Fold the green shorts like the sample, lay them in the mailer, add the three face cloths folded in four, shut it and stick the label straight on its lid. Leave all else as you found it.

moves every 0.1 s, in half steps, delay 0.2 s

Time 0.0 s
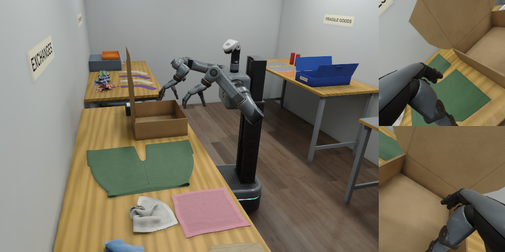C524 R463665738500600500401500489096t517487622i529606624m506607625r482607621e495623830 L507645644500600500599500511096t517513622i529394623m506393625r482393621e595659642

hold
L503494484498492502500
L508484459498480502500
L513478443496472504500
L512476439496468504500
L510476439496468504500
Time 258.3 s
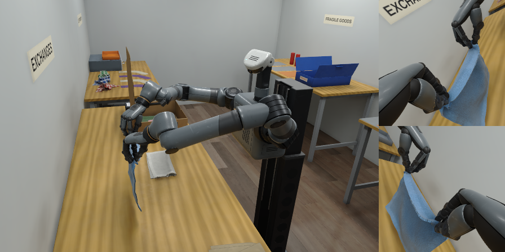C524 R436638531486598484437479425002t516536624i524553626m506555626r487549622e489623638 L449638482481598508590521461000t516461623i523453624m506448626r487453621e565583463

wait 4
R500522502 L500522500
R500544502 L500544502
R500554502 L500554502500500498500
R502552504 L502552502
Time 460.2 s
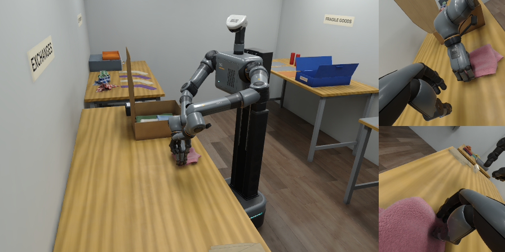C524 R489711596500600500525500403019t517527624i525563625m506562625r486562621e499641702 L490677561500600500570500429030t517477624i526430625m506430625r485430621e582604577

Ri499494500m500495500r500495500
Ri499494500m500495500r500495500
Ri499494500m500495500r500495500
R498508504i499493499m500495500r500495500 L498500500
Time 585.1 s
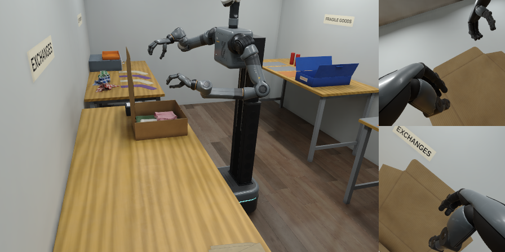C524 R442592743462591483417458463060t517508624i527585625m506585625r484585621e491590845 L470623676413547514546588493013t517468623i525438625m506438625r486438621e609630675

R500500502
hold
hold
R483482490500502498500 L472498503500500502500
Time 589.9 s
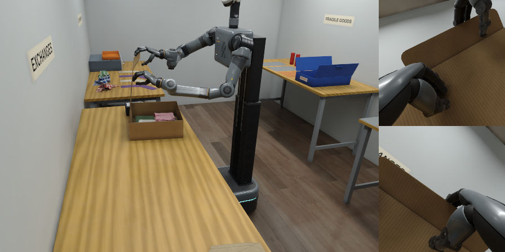C524 R417595725419554478448416487060t517508624i527584625m506585625r484585621e486599827 L418621684411542516542591493013t517468623i525438625m506438625r486438621e557632679

hold
Ri500495500
Ri500496500 Lr500495501
Ri500497500
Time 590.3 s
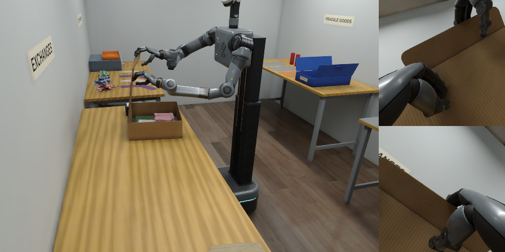C524 R417596725419554478448416486058t517508624i527581625m506585625r484585621e486599827 L418620684411542516542591493013t517468623i525438625m506438625r486436622e557632679

Ri500498501 Lr500496501
Ri500498501
R496512500500502502500i500498500 Lr500496500
R498514500499504508500i500497500
R500516500499506512500i500497500 Lr500496501
R500518498497506512500 Lr500496501
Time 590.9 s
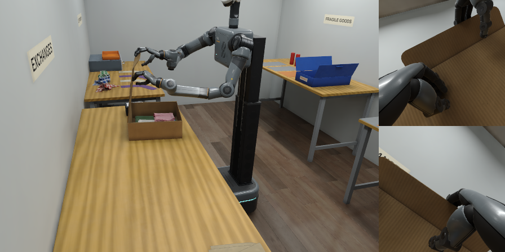C524 R418596725417551479450414488060t517508624i527584625m506585625r484585621e487600826 L418620684411542516541591493013t517468623i525438625m506438625r486437621e557632679

R496520498497504512500
R494522499499504512500
R494522499499506512500 Lr500496502
R492524499499506512500
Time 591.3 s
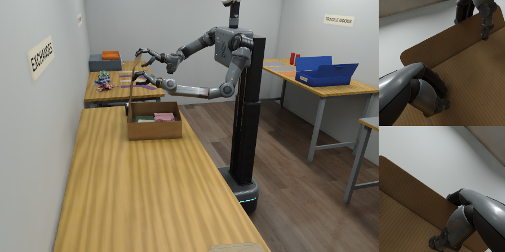C524 R418597725411542480459409492061t517508624i527586625m506585625r484585621e487603824 L418620684411542516541591493013t517468623i525438625m506438625r486437620e556632679

R490526499499506512500 L496502498
R490526499499506512500 L498504498r500499501
R488524499499506512500i499494501 L502506498r500502499
R488524499499504512500 L502508498r500503499
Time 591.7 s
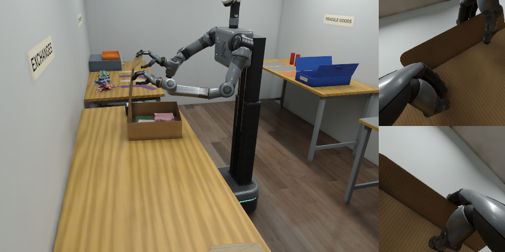C524 R418599725407532483468405495061t517508624i527586625m506585625r484585621e488605822 L418620684411542516541591492013t517468623i525438625m506438625r486434622e556632679

R488522499499504512500i499493500 L506508497r500503499
R488520499501504512500 L512510499
R488518499501504510500 L516514499
R488518499499504510500 L518516496
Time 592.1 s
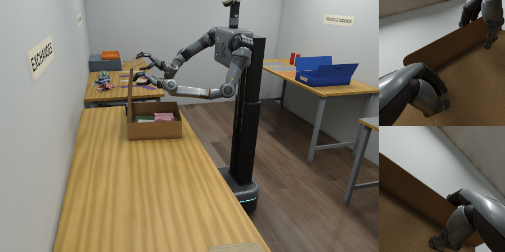C524 R417602725404523485478403497060t517508624i527584625m506585625r484585621e488606819 L420622684411542516541591492013t517468623i525438625m506438625r486437621e559633679

R490516499501502508500 L512510497
hold
R492510501r500499500
hold
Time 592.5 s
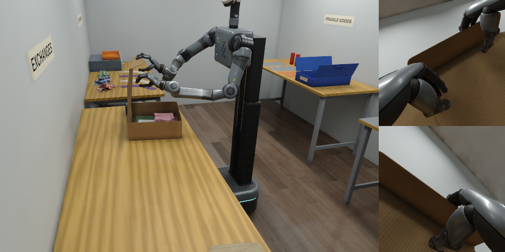C524 R416603725402517486484401498060t517508624i527584625m506585625r484586621e488606817 L423623683411542516541591492013t517468623i525438625m506438625r486437621e562634679

hold
Rm500499499
hold
L496504500
hold
Ri500495501m500499500r500498500
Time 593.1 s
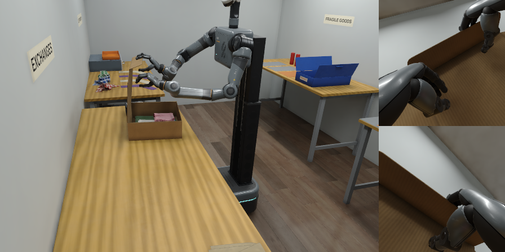C524 R416603725402517486484401498060t517508624i527585625m506585624r484586621e488606817 L423624683411542516541591492013t517468623i525438625m506438625r486437621e562634679

hold
hold
hold
Ri500496500
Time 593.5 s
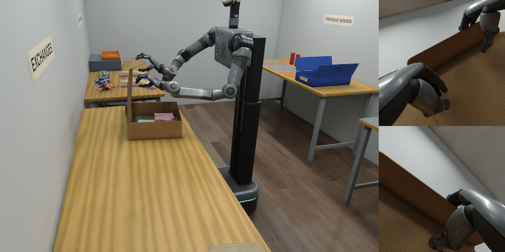C524 R416603725402517486484401498060t517508624i527585625m506585624r484585621e488606817 L423624683411542516541591492013t517468623i525438625m506438625r486437621e561634679

L500504498
R494512501500502502500m500499501 L511510493
R496514500500502504500 L525516490
R498516500501502506500 L531520489
R498516500501502506500 L531520487
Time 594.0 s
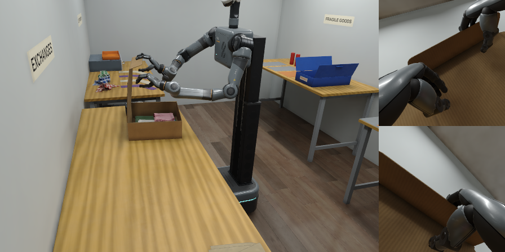C524 R416604725402515486485401498060t517508624i527585625m506586625r484585621e488607817 L425625683411542516541591492013t517468623i525438625m506438625r486437621e564635679

R496518500500502504500i500495499 L531518483
R492520499500500502500m500498499e497498492 L530514481
R492522499500500502500 L530512481
R492524501500502502500 L530512477
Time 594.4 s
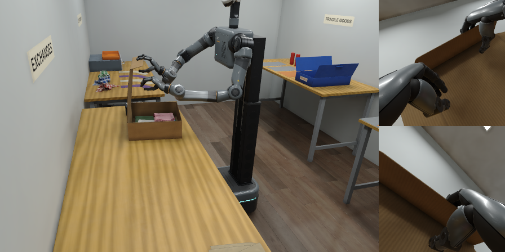C524 R417605725402510486490401499061t517508624i527586625m506586625r484586621e488607816 L432629679411542516541591492013t517468623i525438625m506438625r486437621e572636678

R492526501500502502500m500496500r500496500 L526508474
R490524499500500502500 L523504472
R490524499500500502500 L521502472
R490522499500502502500i499493500m500495499r500496500 L519502472
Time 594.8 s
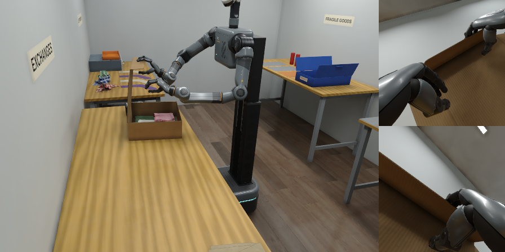C524 R417608725401506486494400499062t517508624i527586624m506587625r484586621e489608814 L439630674411542516541591493013t517468623i525438625m506438625r486437621e578635675

R490522499 L516500472
R488520499500500500500i499493501r500496500 L512496473
R488522499m500495500 L510494473
R488520499 L508496477
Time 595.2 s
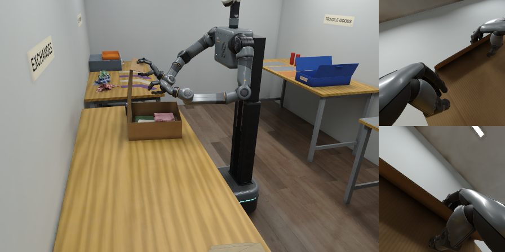C524 R416611725401504486496400500061t517508624i527585624m506586624r484585621e489608812 L444630668411542516541591492013t517468623i525438625m506438625r486437621e582634671

R490514501502502500500i499493500m500494500 L503500486
R494510501
Rm500494499
hold
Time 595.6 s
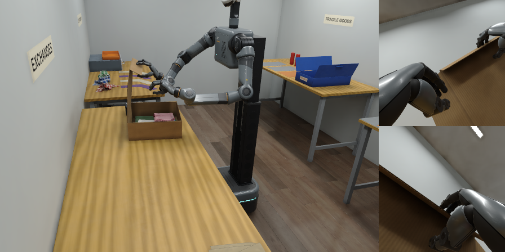C524 R415613725401502486498400500061t517508624i527585625m506586625r484584621e489609811 L446629664411542516541591493013t517468623i525438625m506438625r486437621e583633669

hold
R494496501
R496484500i499493499
R498476502r500499500
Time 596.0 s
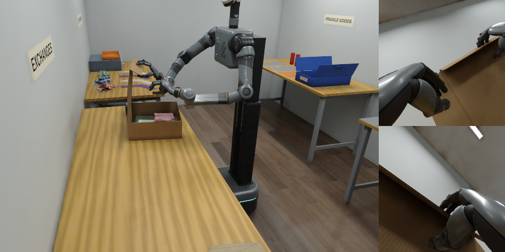C524 R415613725401502486498400499060t517508624i527585625m506585625r484584621e489609811 L446629664411542516541591493013t517468623i525438625m506438625r486437621e583633669

R500474502
R500468502501500494500i500497500m500498500r500502500
R498460502501500490500i500498500m500499500
R498456502501502490500i500499500m500501500r500502500
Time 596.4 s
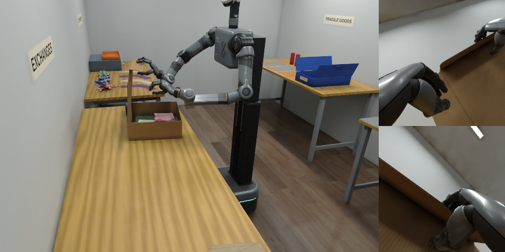C524 R416607725401503486497400499057t517508624i527581624m506582624r484583621e488607814 L445629664411542516541591493013t517468623i525438625m506438625r486437621e583633669

R500460502501502492500i500501500m500503500e491484513
R500474502i500503500
Ri500504500m500503500
Ri500503500
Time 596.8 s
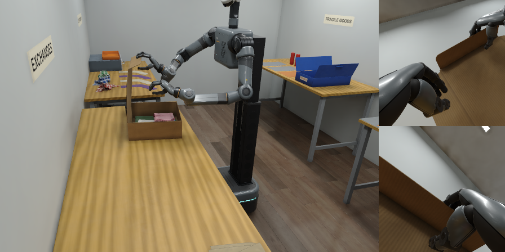C524 R416599725401510486490401498057t517508624i527581624m506583624r484585621e487604817 L445629664411542516541591493013t517468623i525438625m506438625r486437621e583633669

Ri500502500
R500496500500500498500t500498500i500503500m500502500r500503500
R504484498501500486500t500495500i501506500m500505500r500505500
R506470497504500474500
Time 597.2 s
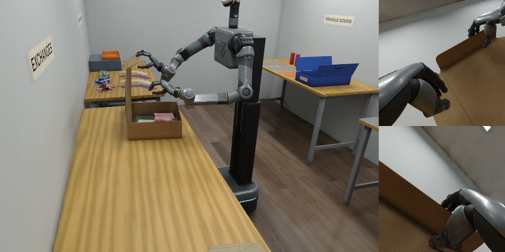C524 R416598725401511487490401498060t517508624i527584624m506585624r484585621e487604817 L445629664411542516541591493013t517468623i525438625m506438625r486437621e583633669

R508462497505500467500i500503500
R508460497505500467500r500501500
R508462495505500467500m500500501
R506464495505500467500e489486495 L500500500
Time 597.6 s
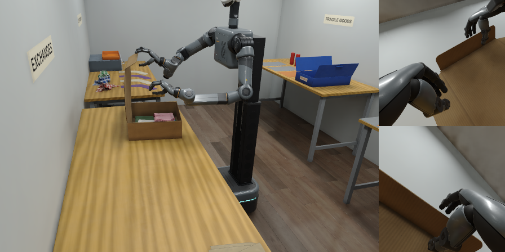C524 R417592724406531487470405496069t517504624i528590625m506590624r484589621e487603819 L445629664411542516541591493013t517468623i525438625m506438625r486437621e583633669

R500468496505500467500
R492472497505500467500
R490474497505500467500
R490476497505500467500
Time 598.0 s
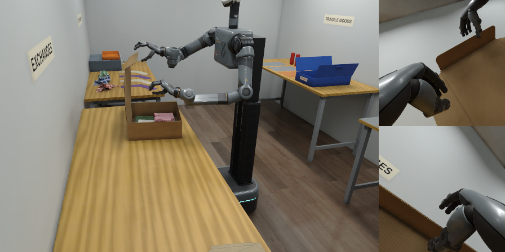C524 R417586724416554488447416493070t517504624i528590625m506590625r484590621e484600817 L445629664411542516541591493013t517468623i525438625m506438625r486437621e583633669

R490476497505500467500
R490478497505500467500
R488478497507502467500e483468471
R488478497507502467500e483464469
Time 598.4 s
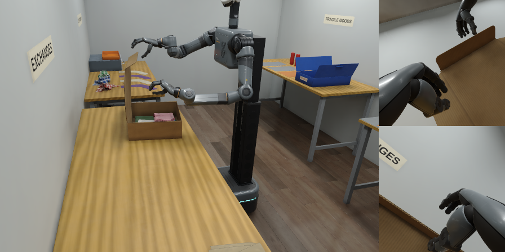C524 R416581723433573490427432490070t517503624i528590625m506590625r484590621e481596811 L445629664411542516541591493013t517468623i525438625m506438625r486437621e583633669

R484482497505500467500e487468469
R478490496505500467500e489468469
R476492496505500469500
R474492496503500470500
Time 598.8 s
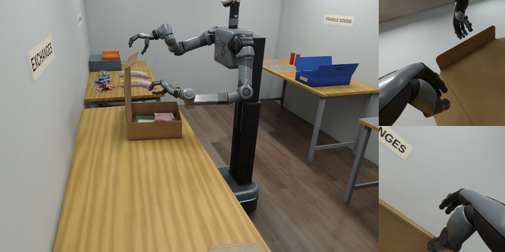C524 R413578722454588494412453488070t517503624i528590625m506590625r484590621e478589804 L445629664411542516541591493013t517468623i525438625m506438625r486437621e583633669

R473494494503500470500
R474494496505500469500
R476494496505500469500
R478494496504500474500
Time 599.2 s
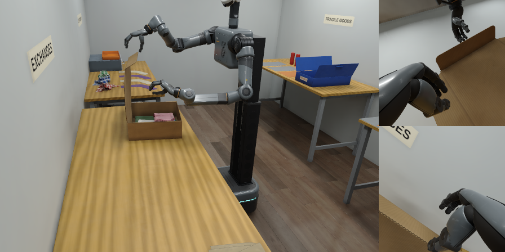C524 R408577721477597497404476486070t517503624i528590625m506590625r484590621e476580796 L445629664411542516541591493013t517468623i525438625m506438625r486437621e583633669

R486494499503502484500
hold
R500500502500500500500
R500500502
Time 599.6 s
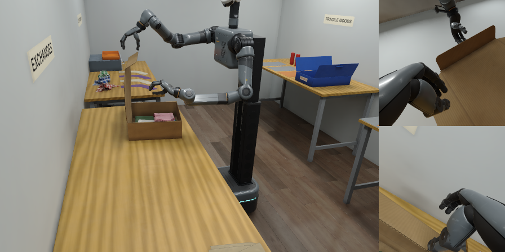C524 R405576721494600499401493486070t517503624i528590625m506590625r484590621e476574790 L445629664411542516541591493013t517468623i525438625m506438625r486437621e583633669

R498502500t500503500i500497500m500497500r500497500
R486518497t500505500m500499499
R473534494500500498500t500502500m500498500r500498500
R467542495t500505500i500496500m500498500
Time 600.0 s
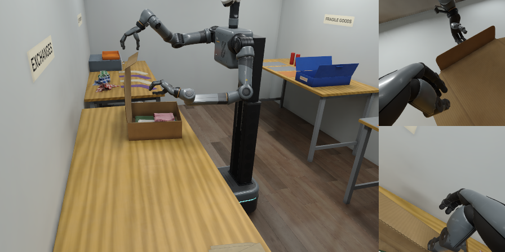C524 R404577721493600499401493486067t517505624i527588625m506588625r484588621e476575790 L445629664411542516541591493013t517468623i525438625m506438625r486437621e583633669

R469542495t500499500i500499500m500499500
R488538499500500498500t500499500
R510534503
R520534504500500498500i500501500
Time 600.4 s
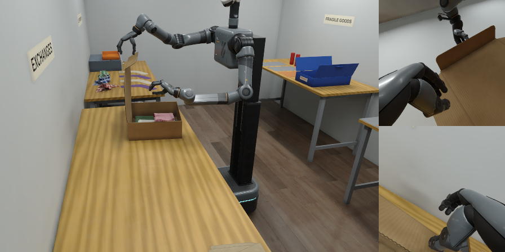C524 R398586720495600499401495486062t517508624i527586625m506587625r484587621e477576788 L445629664411542516542591493013t517468623i525438625m506438625r486437621e583633669

R518534504
R512534503502500498500
R506536501
R502536500500500498500
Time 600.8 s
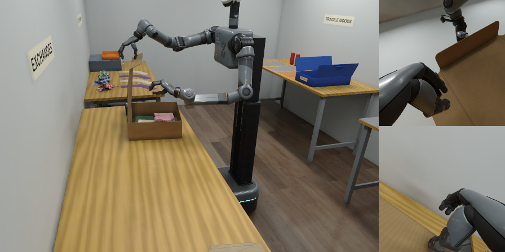C524 R402593720496600499401496486064t517507624i527587625m506587624r484587621e478582791 L446629664411542516541591493013t517468623i525438625m506438625r486437621e583633669

R502536500500500498500
R498530500
Rt501506501
Rt501508501
